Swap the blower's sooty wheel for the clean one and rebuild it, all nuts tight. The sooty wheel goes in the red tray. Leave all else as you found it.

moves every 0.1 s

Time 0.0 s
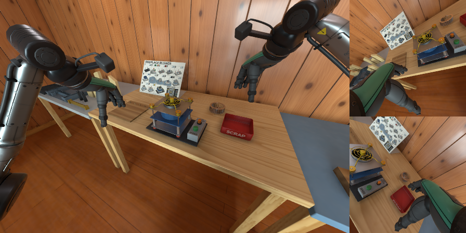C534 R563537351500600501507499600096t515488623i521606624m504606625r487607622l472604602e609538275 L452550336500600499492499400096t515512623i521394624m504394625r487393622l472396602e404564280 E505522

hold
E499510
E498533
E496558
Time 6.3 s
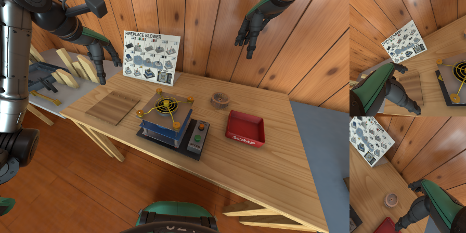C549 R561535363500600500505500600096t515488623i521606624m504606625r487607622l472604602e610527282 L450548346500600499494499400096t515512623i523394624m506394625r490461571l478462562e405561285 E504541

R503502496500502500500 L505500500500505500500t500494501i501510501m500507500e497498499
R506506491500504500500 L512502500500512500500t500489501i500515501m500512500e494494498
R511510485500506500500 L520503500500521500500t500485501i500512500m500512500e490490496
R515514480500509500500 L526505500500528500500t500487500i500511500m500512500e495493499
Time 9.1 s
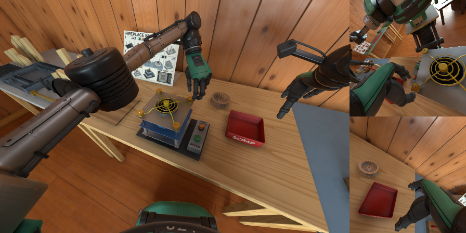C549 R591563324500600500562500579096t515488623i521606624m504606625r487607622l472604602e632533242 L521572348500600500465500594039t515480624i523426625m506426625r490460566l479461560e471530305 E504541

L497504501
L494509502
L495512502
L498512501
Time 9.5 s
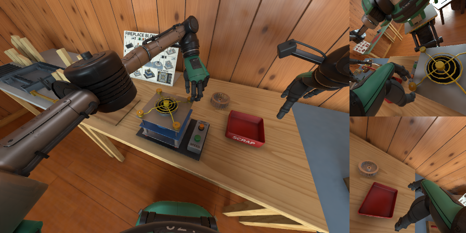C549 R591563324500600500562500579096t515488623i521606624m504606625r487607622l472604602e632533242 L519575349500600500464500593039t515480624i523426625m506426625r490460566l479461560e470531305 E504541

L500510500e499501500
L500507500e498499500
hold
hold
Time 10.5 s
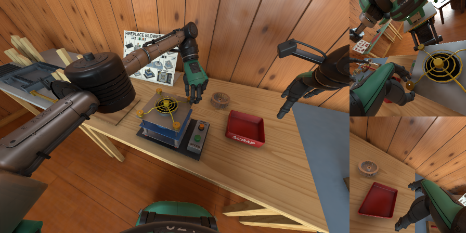C549 R591563324500600500562500579096t515488623i521606624m504606625r487607622l472604602e632533242 L519578349500600500465500593033t515477624i523429625m506429625r490460566l479461560e469532305 E504541

Lt500497500i500504500m500504500e496497500
L500500500500497500500t500497500i500504500m500504500
L499500500500491500500t500497500i500504500m500504500
L500499500500482499500t500497500i500504500m500504500
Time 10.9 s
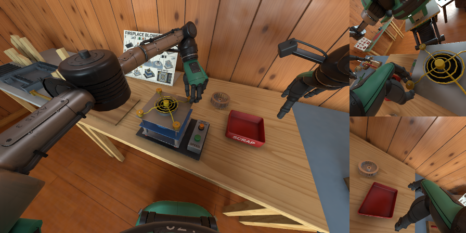C549 R591563324500600500562500579096t515488623i521606624m504606625r487607622l472604602e632533242 L519579349499600500458500591025t515474624i523434625m506434625r490460566l479461560e465531306 E504541

L499499500500468499500t500497500i500504500m500504500
L499500500500455499500t500496500i500499500m500499500
L499499501500447499500t500496500i500499500
L499499501500443499500t500501500i500502500m501500500e437499492
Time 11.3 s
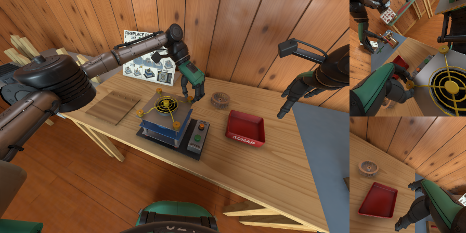C549 R591563324500600500562500579096t515488623i521606624m504606625r487607622l472604602e632533242 L519579349499600500414499551022t515470624i524433626m506434625r490460566l479461560e441534308 E504541

L500499500500445498500t501496499i499507499m500504499l500500499
L500498499500449498500t502488496i498511497m500508497r500500497l501500497
L500498500500452498500t502481494i498512496m499511496e472479490
R500500500 L500498501501455498500m500509497r500500497l501499497
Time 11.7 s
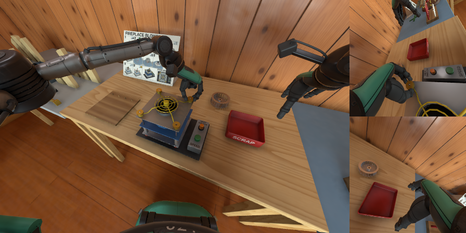C549 R591563324500600500562500579096t515488623i521606624m504606625r487607622l472604602e632533242 L519579349499600499403499476018t514470624i524436625m506436625r490460564l479461558e423528304 E504541

L500498501501457499500i498510497r500500497l501500497
L500498501500456499500r500500497l501500498e501488499
L500498501500454499500r500500497l500500498
L500499501500450499500r500500497l500500498
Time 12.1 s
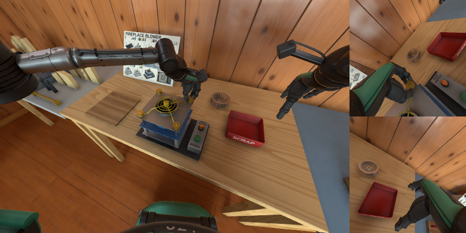C549 R591564324500600500562500579096t515488623i521606624m504606625r487607622l472604602e632533242 L519579349500600499438499422018t515470624i524436625m506437625r490460560l479461555e423522303 E504541

L501499501500446500500
L501499501500443500500t502482494m500507497r500499498l500499498e543492510
L500499501500442500500
L500499501500442500500e553499506
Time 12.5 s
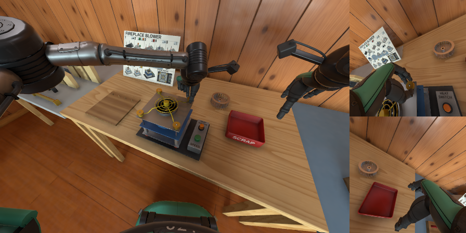C549 R591563324500600500562500579096t515488623i521606624m504606625r487607622l472604602e632533242 L519579349501600500505500400018t514470624i524437625m506437625r491460558l479460553e439520307 E504541

L500499501500442500500t503481494r499499499l500499499
L500499501499442500500
L499499501499442500500
L499499500499450501500t505480494i498507498r500499499l500499499e545509494
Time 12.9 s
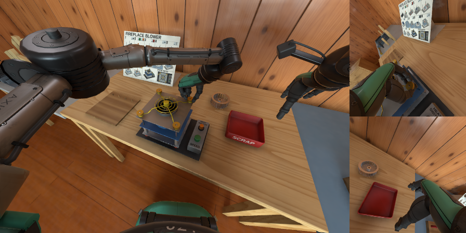C549 R591564324500600500562500579096t515488623i521606624m504606625r487607622l472604602e632533242 L519579349501600500579499438018t512470624i524438625m506437625r490459557l478459551e461524307 E504541

L499499500499472501500
hold
hold
hold
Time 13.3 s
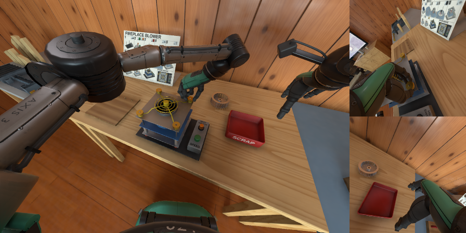C549 R591563324500600500562500579096t515488623i521606624m504606625r487607622l472604602e632533242 L519579349500600500595500469018t513470624i524437625m506437625r490458556l478458551e467524306 E504541

Lt504488497i499505499m500504499r500499500
Lt500498500i500501500m500501500r500499500
L499500500499501500500t500501500i500499500m500499500r500501500
L499500500499503500500t500501500i500498500m500498500r500501500
L500500500499510500500t500501500i500498500m500497500
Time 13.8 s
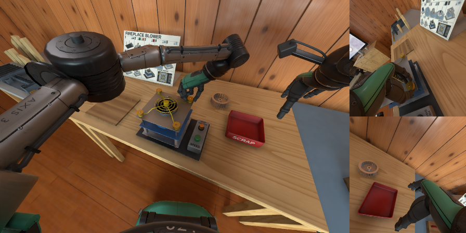C549 R591563324500600500562500579096t515488623i521606624m504606625r487607622l472604602e632533242 L519578349500600500595500467022t512473624i524436626m506436625r490458556l478458551e467524306 E504541

L500500500500518500500t500501500i500497500m500497500e486489502
L500500500500534500500t501505500i500494500m500495500r500501502l500501502e474479502
L500499500500549500500t502505499r500501506l500501503
L499499499500556500500m500497500l501502506
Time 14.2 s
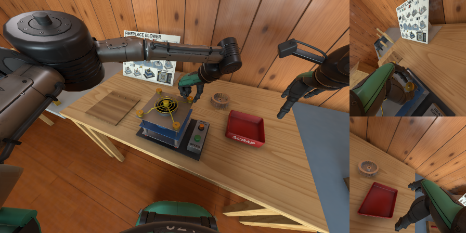C549 R591563324500600500562500579096t515488623i521606624m504606625r487607622l472604602e632533241 L519579349500600500568500427031t513477624i524430626m506431625r490459558l478459552e455518307 E504541

L499500499500558500500t501501500l500501504
L500500499500558501500m500499500r500500502e448499496
L500499500500557500500r500500502l500500502
L500499500500556500500t501499500r500500502e454506491
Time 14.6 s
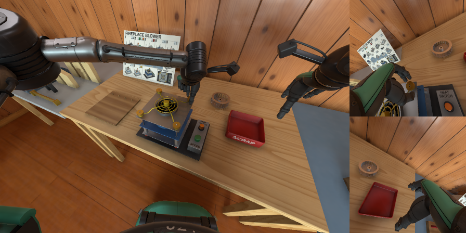C549 R591563324500600500562500579096t515488623i521606624m504606625r487607622l472604602e632533241 L519579349499600500489499401034t514478624i524429626m506429625r490460563l478460557e434517305 E504541

L499499500500555500500r500500502
L499499500500551499500r500500502l500500501
L500499501500546499500r500500502
L500499502500543499500
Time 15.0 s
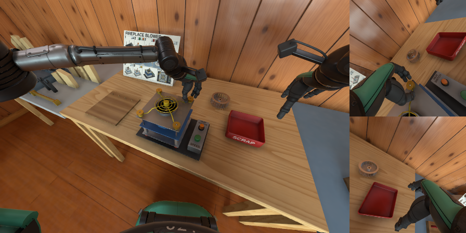C549 R591563324500600500562500579096t515488623i521606624m504606625r487607622l472604602e632533241 L519578349499600500424499436033t515477624i524429626m506429625r490460565l478460558e422522302 E504541

L500500501500542499500l501500501
L500500501499542500500l501501501e510515505
L500500501499545500500
L501500501500550500500
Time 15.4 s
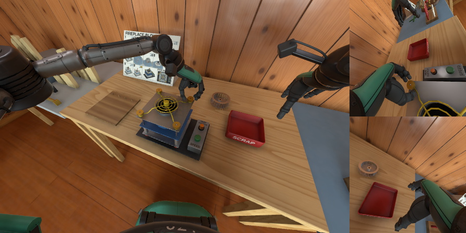C549 R591563324500600500562500579096t515488623i521606624m504606625r487607622l472604602e632533242 L519578349499600500400499495033t515477624i524429626m506429625r490460566l479461559e426530304 E504541

L500502500500554500500e544513511
L500501499500556501500
L501499499500554501500
L501500498499549501500
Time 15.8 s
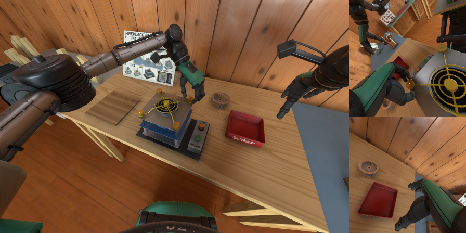C549 R591564324500600500562500579096t515488623i521606624m504606625r487607622l472604602e632533241 L519579349501600501427500569033t515477624i524429626m506429625r490460566l479461559e448533308 E504541

L501500499500544501500
L500500499500531502500
L499499499500514502500
L499499499
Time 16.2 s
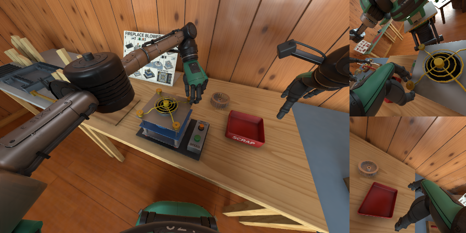C549 R591564324500600500562500579096t515488623i521606624m504606625r487607622l472604602e631533242 L519579349501600499465501594033t515477624i524429626m506429625r490460566l479461559e469532306 E504541

hold
Li500502499
Lt500496500i500507499m500505500
Li500506500
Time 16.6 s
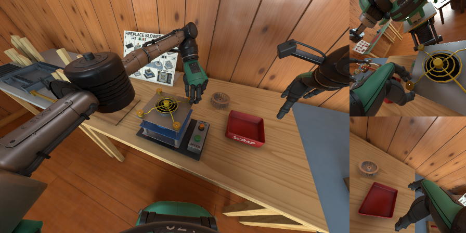C549 R591564324500600500562500579096t515488623i521606624m504606625r487607622l472604602e632533242 L519579349500600500465501594031t515477624i524432625m506430625r490460566l479461559e469531306 E504541

Lt500496500
L500500500500499500500t500496500i500504500m500505500
Li500500499
L500500500500498500500t500496500i500499500m500501500
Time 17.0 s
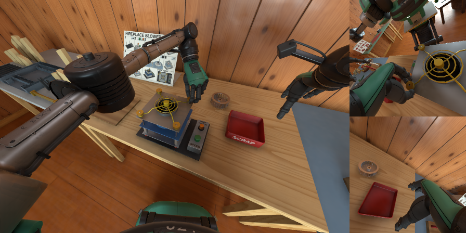C549 R591564324500600500562500579096t515488623i521606624m504606625r487607622l472604602e632533242 L519579349500600500464500593022t515472624i524436626m506435625r490460566l479461559e469532306 E504541

L500500500500493500500t500498499i499503499m500502499
L499500500500487500500t500492498i499507499m500505498r500500498l500500499e474500506
L499500501500474500500t501487496i499510498m500507497r500500497l501500497
L499499501500459500500t502486496m500507497
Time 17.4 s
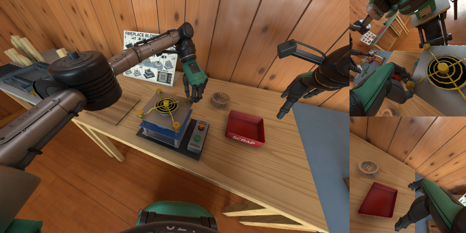C549 R591564324500600500562500579096t515488623i521606624m504606625r487607622l472604602e632533242 L519579349499600500445500583019t514470624i524436626m507436625r490460565l479461558e458532308 E504541

L499499501501449499500t503485496i498510497m499507497r500500497l501500497e430504500
L499499501501444498500r500500497l500500497
L499499501500444498500e442492490
L500499501500448498500r500500497l500500498
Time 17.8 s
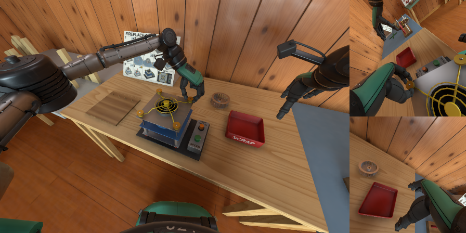C549 R591564324500600500562500579096t515488623i521606624m504606625r487607622l472604602e632533242 L520579349499600500402499520018t515470624i524436626m506437624r491460561l479461555e431532306 E504541

L500498501500451498500l500499498e468474489
L500498501500454498500m500506498r500499497
L500498500500458499500
L500499500500459499500m500505499r499499498l500499499
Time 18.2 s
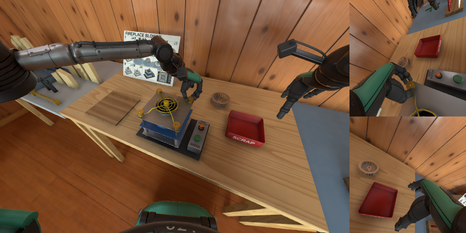C549 R591563324500600500562500579096t515488623i521606624m504606625r487607622l472604602e632533242 L519579349500600499408499460018t516470624i524436626m506438624r491459558l479460553e422521302 E504541

L501499500500458499500e507486500
L501499500500457500500e510507505
L501499500500454500500t501485496r500499499l500499499
L501499501500448500500
